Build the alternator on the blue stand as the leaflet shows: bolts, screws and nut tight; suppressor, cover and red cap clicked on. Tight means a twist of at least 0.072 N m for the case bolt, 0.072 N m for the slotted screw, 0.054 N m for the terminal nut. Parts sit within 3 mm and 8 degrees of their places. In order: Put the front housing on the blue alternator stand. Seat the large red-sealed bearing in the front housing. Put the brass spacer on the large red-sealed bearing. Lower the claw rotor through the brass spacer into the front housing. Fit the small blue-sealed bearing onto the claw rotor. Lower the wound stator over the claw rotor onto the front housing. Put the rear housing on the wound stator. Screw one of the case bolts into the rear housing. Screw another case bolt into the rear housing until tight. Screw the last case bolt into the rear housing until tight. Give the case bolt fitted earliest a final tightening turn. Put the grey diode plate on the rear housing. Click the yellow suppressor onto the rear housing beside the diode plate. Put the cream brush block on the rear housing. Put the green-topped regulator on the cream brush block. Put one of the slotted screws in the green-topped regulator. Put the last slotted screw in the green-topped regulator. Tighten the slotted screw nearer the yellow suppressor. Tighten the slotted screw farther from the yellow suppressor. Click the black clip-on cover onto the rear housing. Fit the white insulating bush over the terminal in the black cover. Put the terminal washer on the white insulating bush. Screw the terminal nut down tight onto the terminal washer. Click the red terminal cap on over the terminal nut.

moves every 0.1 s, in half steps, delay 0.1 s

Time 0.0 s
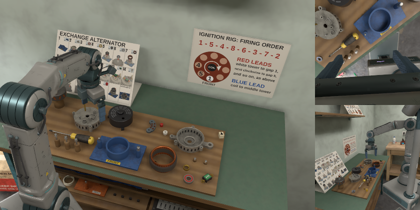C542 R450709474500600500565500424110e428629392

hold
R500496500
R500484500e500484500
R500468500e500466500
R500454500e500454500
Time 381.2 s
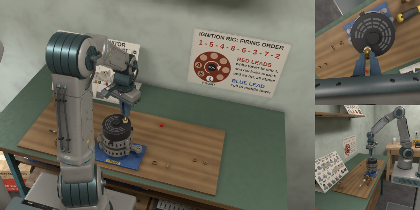C542 R479715477500600500421500561009e456605409

R500512500
R500512500501500498500
R500512500
R500512500
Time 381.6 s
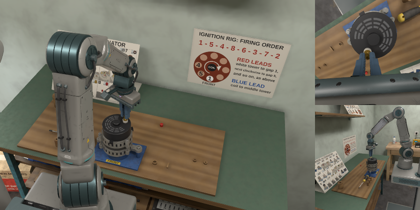C542 R479718477500600501421500561009e456605411

R502510500
hold
R500500500
hold
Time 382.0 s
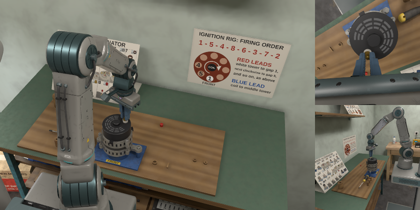C542 R479719476500600501421500561009e456606411

hold
hold
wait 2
R500500500500546500500
R500500500500590500500
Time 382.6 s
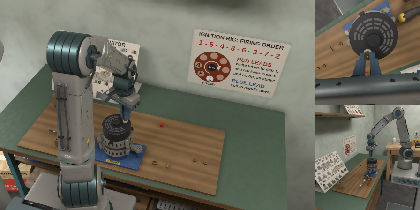C542 R479719476500600501422500563009e456606411

R500500500500612500500
R500500500500612500500
R500500500500614500500
R500500500500614500500
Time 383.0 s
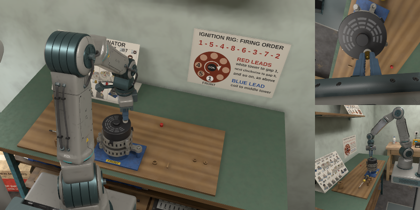C542 R479719476500600500489500599009e455606412

R500500500500614500500
R500500500500612500500e485502506
R500500502500612500500
R500500502500614500500
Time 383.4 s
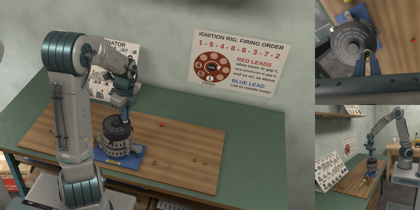C542 R479719476500600500565500576009e453606413

R500500502500614500500
R500500502502614500500
R500500502502614500500e481502505
R500500502502614500500
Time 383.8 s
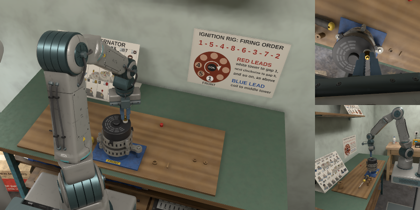C542 R479719476500600500600500505009e450606414

R500498502500614500500
R500498502500612500500
R500498502502612500500e473506509
R502498501502614500500
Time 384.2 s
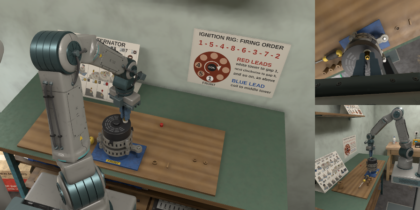C542 R479719476500600500573500432009e446607415

R502498501502614500500
R502498501500614500500
R502498501500614500500e457514517
R502498501500614498500
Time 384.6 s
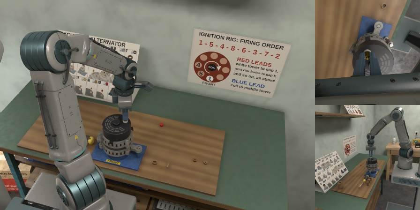C542 R479719476499600500500500400009e440609417

R502498501501612498500
R502498500501612498500
R502498500502614500500e437532530
R502498500500614500500
